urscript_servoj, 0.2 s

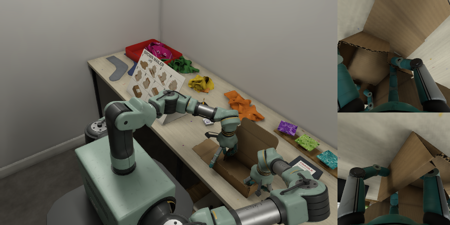R joints 102 27 -125 91 -105 56 140, 600 -136 27, 24 12 -96, -2 99 12, 22, tips 0 -18 133, 17 11 133, -16 11 132. L joints 84 17 -89 79 -134 102 100, 598 62 46, 12 -1 -99, 35 94 4, 70, tips 0 1 141, 99 -56 125, -10 -8 145. Torso joints 330. Base. Camera -149 -433 984, 48 61 -63, 80 -60 3
servoj([1.7876, 0.4630, -2.1802, 1.5957, -1.8310, 0.9750, 2.4419]) # right
rq_move(215) # right
set_thumb([0.000, -0.018, 0.133]) # right
set_index([0.017, 0.011, 0.133]) # right
set_middle([-0.016, 0.011, 0.132]) # right
servoj([1.4668, 0.2979, -1.5485, 1.3800, -2.3384, 1.7765, 1.7496]) # left
rq_move(130) # left
set_thumb([0.000, 0.001, 0.141]) # left
set_index([0.099, -0.056, 0.125]) # left
set_middle([-0.010, -0.008, 0.145]) # left
set_torso([0.330])
set_base([0.000, 0.000, 0.0000])

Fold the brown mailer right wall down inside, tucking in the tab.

servoj([1.7718, 0.4979, -2.1578, 1.7173, -2.1764, 0.9717, 2.7204]) # right
rq_move(218) # right
set_thumb([0.000, -0.017, 0.132]) # right
set_index([0.016, 0.010, 0.132]) # right
servoj([1.4453, 0.3210, -1.5584, 1.4658, -2.4185, 1.7420, 1.8465]) # left
rq_move(134) # left
set_thumb([0.000, -0.015, 0.129]) # left
set_index([0.092, -0.053, 0.132]) # left
set_middle([0.000, 0.004, 0.138]) # left
set_torso([0.331])
set_base([0.000, 0.000, 0.0002])
